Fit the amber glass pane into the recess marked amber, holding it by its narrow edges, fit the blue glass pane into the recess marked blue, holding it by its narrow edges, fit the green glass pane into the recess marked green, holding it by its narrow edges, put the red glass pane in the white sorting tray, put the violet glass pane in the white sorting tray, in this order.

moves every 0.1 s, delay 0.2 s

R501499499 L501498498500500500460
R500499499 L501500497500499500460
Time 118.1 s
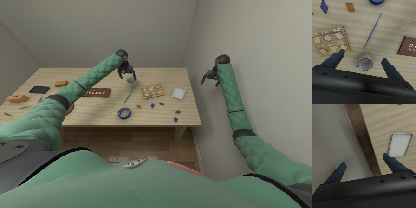C555 R609656410500600500401500513110e624647293 L436658430500600500401500513110e360616329

L503503494501498500460
L506509487502496500460
L510516480503494501460
L514523473505491501477
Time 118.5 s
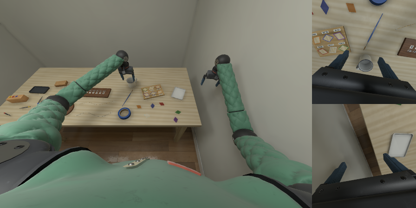C555 R609656410500600500401500513110e624647293 L437660427500600501401500510069e359618327

L517528469506489501500
L517531466506487501500
L519533464506486501500
L518532465507486501500
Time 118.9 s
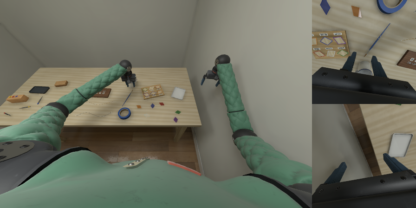C555 R609656410500600500401500513110e624647293 L443673415497600509400498494046e357626318

L518532465507486501500
L517533465507487501500
L516534467506487501500
L514533472505488500500e511521484
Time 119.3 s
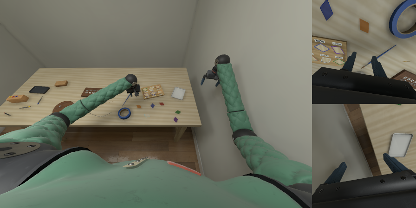C555 R608656410500600500401500513110e623647293 L451687401493598518404498473046e358636308

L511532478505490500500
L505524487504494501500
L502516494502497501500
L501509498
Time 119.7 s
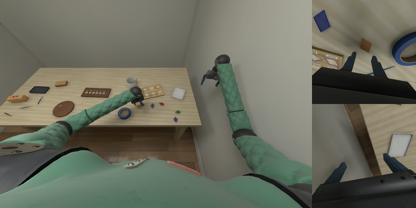C555 R609656411500600500401500513110e623647294 L455701392489597524409500459046e361643301

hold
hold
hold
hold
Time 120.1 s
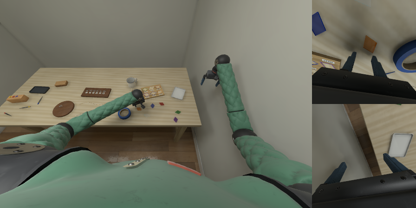C555 R608656411500600500401500513110e623647293 L455703391489597524409500458046e362644300

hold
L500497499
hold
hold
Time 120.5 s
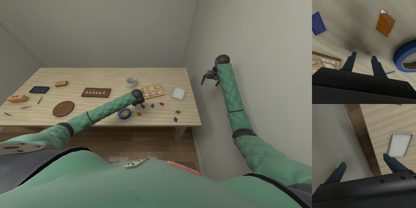C555 R609656411500600500401500513110e623647293 L455703391489597524409500459046e362644300

L500498499
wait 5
L501499494500499500500
L501498487500498500500
L502498475500497500500
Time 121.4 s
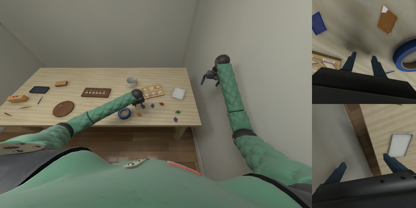C555 R609656411500600500401500513110e623647293 L455703391489597524409500458046e362644300

L503498465500496500500
L504499460500496500500e496505486
L504500462500496500500e496504487
L503501473500497500500
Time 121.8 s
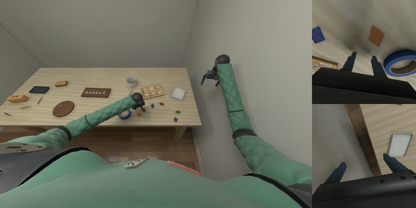C555 R609656411500600500401500513110e623647294 L457702376488596523412500453046e359646294

L502501483500498500500
L501500492
hold
hold
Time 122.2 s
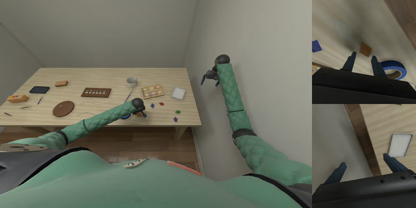C555 R609656411500600500401500513110e623647294 L458703370487596523413500451046e358647290

hold
hold
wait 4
L500502499
L500505499
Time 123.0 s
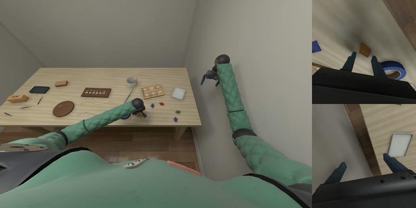C555 R609656411500600500401500513110e623647294 L458703370487597523413500451046e358647290

L500506499
L500505499
L500503499
L501501499
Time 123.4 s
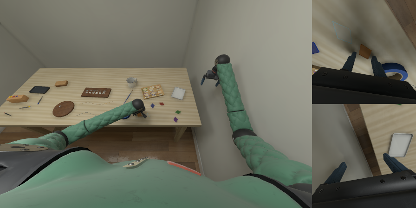C555 R609656411500600500401500513110e623647294 L458706370487597523413500451046e358647289

hold
L500499499
L500499499500500500484
hold
hold
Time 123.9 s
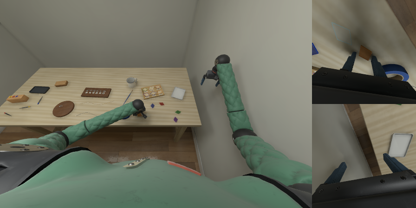C555 R609656411500600500401500513110e623647294 L458707370487597523413500451046e359648289

hold
hold
L500499499500500500496
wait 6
L500494498
L500488499500502500500
L504479505500507500500
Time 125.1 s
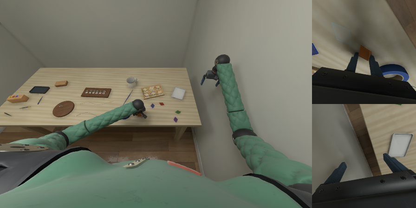C555 R609656411500600500401500513110e623647294 L458707370487597523413500451033e359648289

L510474511500513500500
L516477519500516500500e507490528
L521485525500517500500
L523490528500518500500
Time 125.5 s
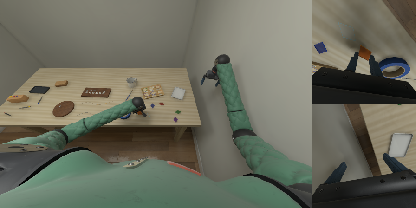C555 R609656411500600500401500513110e623647294 L461698373490597524407500463033e359644296

L523495527500518500500
L523497527500518499500
L523497527500519499500
L522498525500518500500
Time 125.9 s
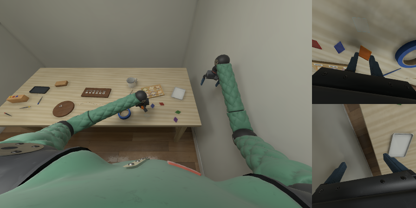C555 R608656411500600500401500513110e623647293 L470695385497597526401500489033e365642307

L522498525501518500500
L522498526501518500500
L522498526500518499500e519493527
L522498525500518499500e520492527
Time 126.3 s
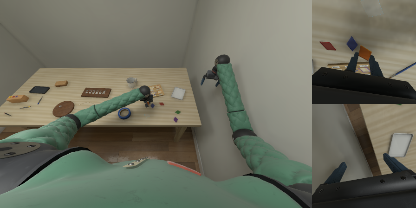C555 R608656410500600500401500513110e623647293 L480695397504597526401500516033e372640316

L521498525500518500500
L522498525500519500500
L522498524500518500500
L522497526501518499500
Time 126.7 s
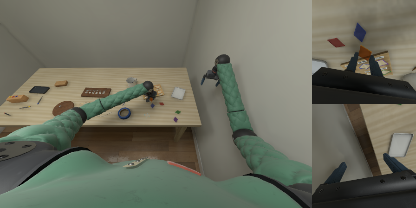C555 R608656410500600500401500513110e623647293 L490695409511597522411500545033e379637326

L523497527501518499500
L523499526500518500500
L523499526500518500500
L523499527501518500500
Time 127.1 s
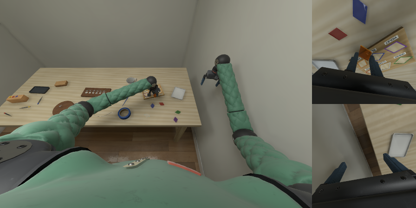C555 R608656410500600500401500513110e623647293 L500695421517597519427500568033e389633335

L522501527501517500500
L517504521500513500500
L512505514500509500500
L505505506501505499500
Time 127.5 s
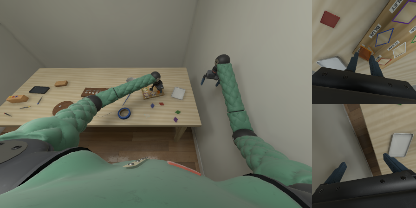C555 R608656410500600500401500513110e623647292 L510697432521597514445500584033e400630343

L501502501
L498500499500500500500
hold
hold
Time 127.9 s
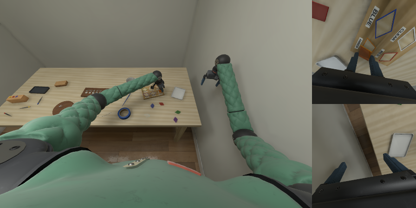C555 R608656410500600500401500513110e623647292 L511698434523596514449500586033e403630344

hold
R499498499
hold
L498498499
L498498499
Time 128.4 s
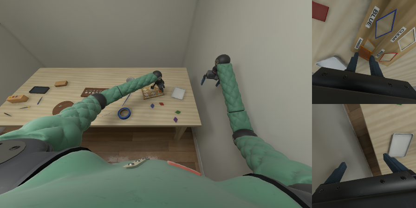C555 R608656410500600500401500513110e623647292 L511699434522597513449500586033e403630344

L498498499
hold
hold
hold
hold
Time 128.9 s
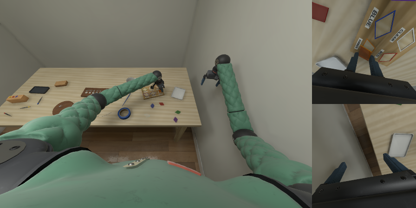C555 R608656410500600500401500513110e623647292 L511698434522597513449500586033e403630344

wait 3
L499498499500503500500
L498498500500507500500
L497498501500512500500e506493507
L496498501500515500500
L497498501500513500500
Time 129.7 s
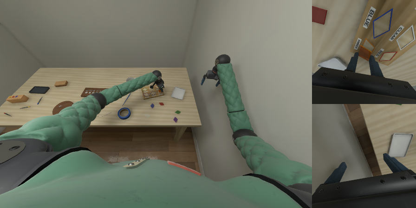C555 R608656410500600500401500513110e623647292 L510698434523597511458500591033e402628345

L498499500500509499500
hold
L499498499500501500500
hold
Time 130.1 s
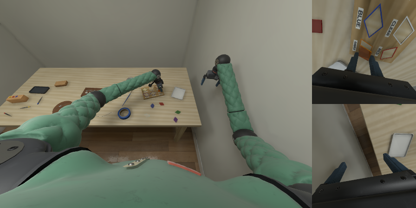C555 R608656410500600500401500513110e623647292 L510698435525597507471500596033e402627346

L499498499
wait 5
L498503498
L497507498500501500500
L498508498
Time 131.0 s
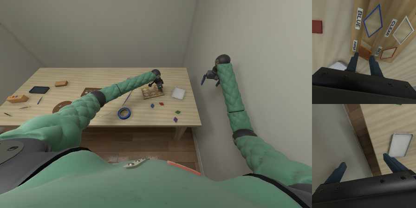C555 R608656410500600500401500513110e623647292 L509699435525597507471500596033e402627346

L499507499
L499506499
L499504499
L499502499
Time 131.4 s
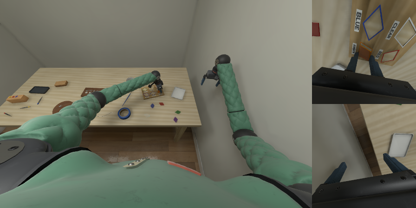C555 R608656410500600500401500513110e623647292 L509702435525597507472500596033e403628345

hold
L499500499
hold
hold
L499500499500500500510
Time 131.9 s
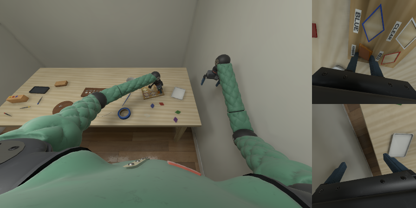C555 R608656410500600500401500513110e623647293 L509704435525597507472500596033e403629345

L499500499500500500503
hold
hold
hold
hold
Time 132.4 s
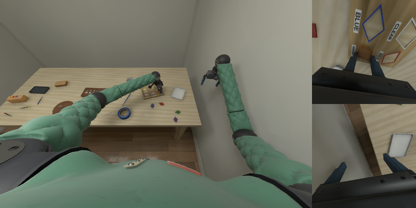C555 R608656410500600500401500513110e623647293 L509704435525597507472500596036e403629345

hold
L499495499
L498490497500498500510
L495483490500494500500
L490480481500490500500
L486483472501486499500
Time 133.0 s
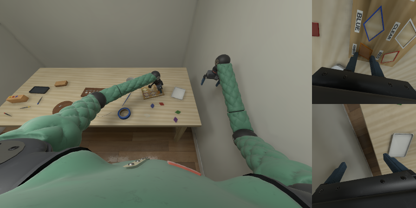C555 R608656410500600500401500513110e623647292 L508700433524597508468500595046e401628344

L483490466500483500500e475506484
R498498499 L483496463500483500500e478507483
L483498464500483500500
R499499500 L483500464499483500500
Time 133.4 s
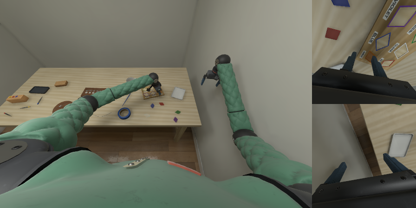C555 R608656410500600500401500513110e623647293 L502696420522597514447499585046e388630338

L483500465499483500500
L483501463500482500500
L483504464500483500500
L485510467500485500500
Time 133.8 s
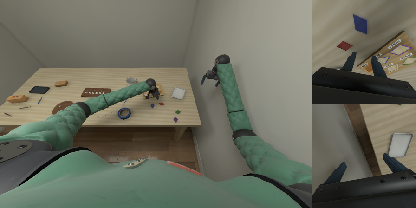C555 R608656410500600500401500513110e623647293 L495696405517597519427500568046e378635327

L488514475500488500500
L493514485500492500500
L497511495500495500500
L499506499
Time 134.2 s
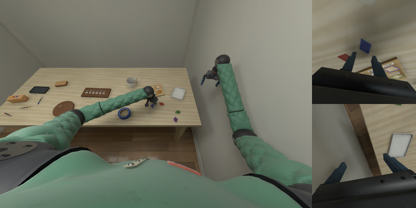C555 R608656410500600500401500513110e623647293 L490702395514596522416500554046e374640319

R500499499 L500501499
hold
hold
hold
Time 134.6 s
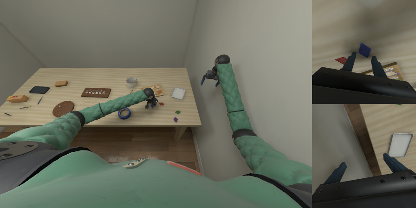C555 R608656410500600500401500513110e623647293 L490704394513597522415500552046e374640318

hold
L501499500
hold
hold
hold
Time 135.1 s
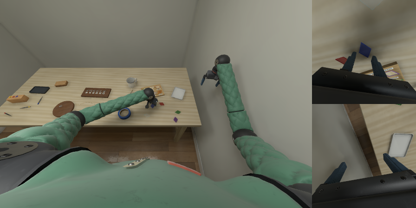C555 R609656410500600500401500513110e623647293 L490704395513597522415500552046e374640318

L501501499
L501505498
L500506498
L500505499
L500503500e504500505
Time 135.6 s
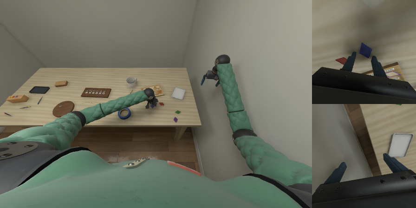C555 R608656410500600500401500513110e623647293 L491705394513597522415500552046e375641318

hold
hold
hold
L499499499500500500484
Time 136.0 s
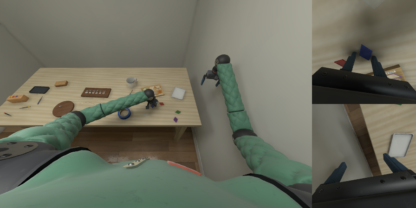C555 R608656410500600500401500513110e623647293 L491706394513597522415500552046e375641318

hold
hold
L500499499
hold
hold
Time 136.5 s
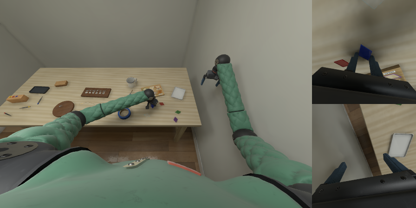C555 R608656410500600500401500513110e623647293 L491707395513597522415500552033e375641318

L500499499500500500496
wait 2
L499495499
L499491499500501500500
L500485501500507500500
L501480503500514500500
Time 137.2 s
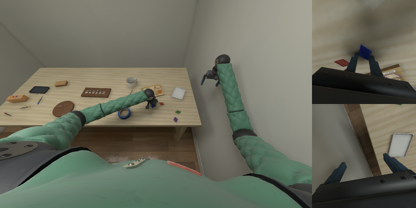C555 R608656410500600500401500513110e623647293 L491705394513597522415500553033e374640319

L501481507500517500500
L501484511500518499500
L501487514500519499500
L502489517500519500500
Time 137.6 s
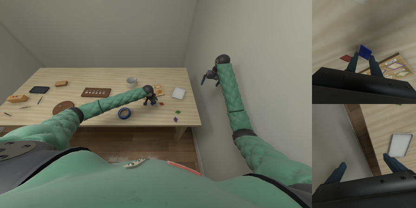C555 R608656410500600500401500513110e623647293 L491698398518597518429500571033e372635323

L502493517500518500500
L502494517500518500500
L501496516500519500500
L501496517500519500500
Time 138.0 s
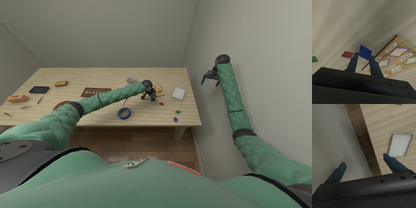C555 R608656410500600500401500513110e623647293 L492695406523597512455500589033e374629329

L501498517500518500500
L500498516500518500500
L500498517501519500500
L501499517501518500500e517491517
